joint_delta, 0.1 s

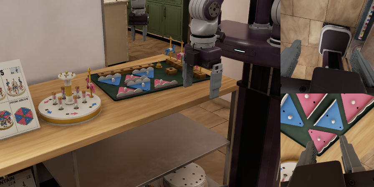R joints 80 24 29 95 -1 31 57, 129 -572 1060, -1 -1 -100, -70 72 0, 46. L joints -3 19 25 98 0 38 3, 440 167 1107, 0 0 -100, 0 -100 0, 94. Torso joints 862. Base. Camera 1074 770 1466, -53 -75 -40, -81 58 -2

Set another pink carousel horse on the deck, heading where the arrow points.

R585509496487496515655500 L500500500500499499501500 B500500500
